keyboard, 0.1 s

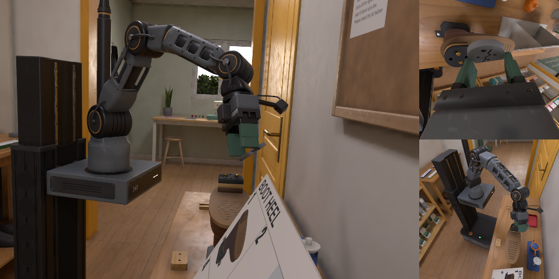R 79 116 724, 12 89 -43, 29 -45 -84, 55. Base. Camera 390, 1 14 99, 100 -5 0

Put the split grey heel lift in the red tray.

> d5 f4 w15 i2 e8 l5 x10
